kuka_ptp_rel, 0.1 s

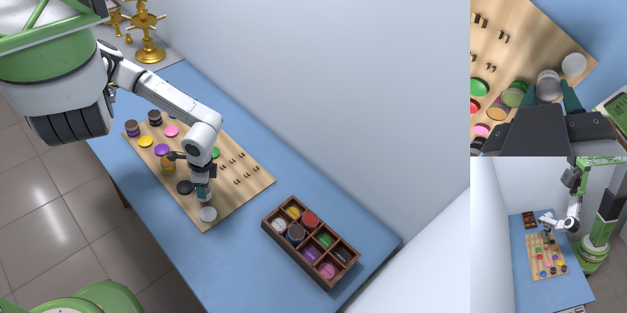R joints -69 70 128 120 -52 -71 -21, 578 23 72, 0 0 -100, -69 -72 0, 48. Torso joints 554. Base. Camera 279 -462 935, 42 47 -78, 77 -64 3

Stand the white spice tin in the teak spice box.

PTP_REL {A1 2.65, A2 -0.81, A3 -2.50, A4 0.08, A5 -1.00, A6 -2.32, A7 -1.55}
GRIP(39.6)
